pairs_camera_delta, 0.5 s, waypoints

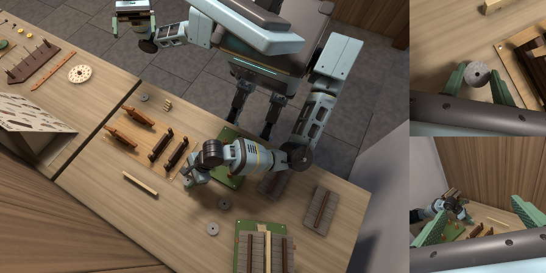R -230 -341 807, 14 92 -37, -99 10 -12, 110. L -65 168 956, -45 54 71, -32 -84 44, 43. Base. Camera 969, -5 -45 -89

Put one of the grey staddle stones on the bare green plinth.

R: position x=+0 y=+0 z=+0 | L: position x=+66 y=-78 z=-43 rotation rx=-0.4 ry=-4.3 rz=-8.8 grip=-10 | base forward=+0 left=+0 turn_left=+0.0
